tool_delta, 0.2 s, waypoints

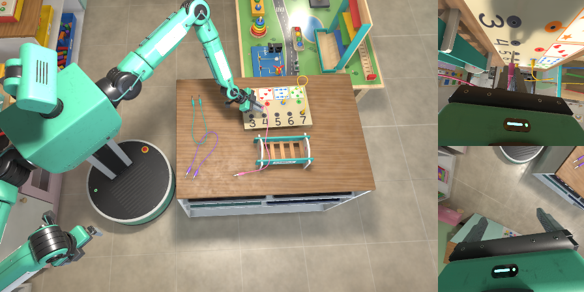R -414 1005 35, 0 100 0, 72 0 69, 110. L 224 1366 711, 77 63 -10, 14 0 99, 12. Base. Camera 1491, 1 94 35, 100 -1 0

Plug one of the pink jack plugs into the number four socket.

R500500500500500500500 L501504525500499500488
